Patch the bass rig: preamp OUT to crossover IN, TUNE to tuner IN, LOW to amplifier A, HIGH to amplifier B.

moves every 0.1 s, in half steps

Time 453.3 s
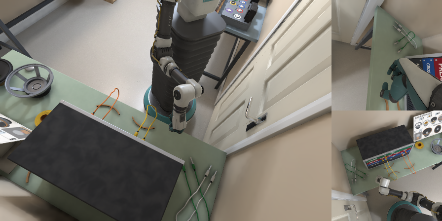C562 R531691329462591514544531415014t517527606i517567608m506543574r491540566l479539559e513655415

B513501499
B523501499
R506500494500500500500 B531501499
B539501498
B545501498
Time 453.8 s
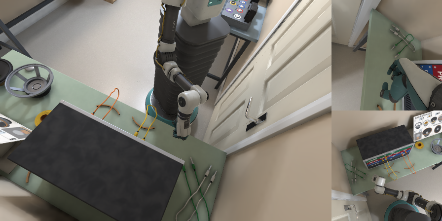C562 R536691321462592513544530415014t517527606i517567608m506543574r491540566l479539559e519655405

B548501498
B548502498
B548502497
R502496504 B545502498
B541501498
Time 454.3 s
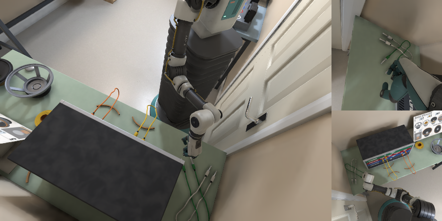C562 R549691298462592514543530415014t517527606i517567608m506543574r491540566l479539559e531655384

B534501499
B527501499
B517501499
B508500499
hold
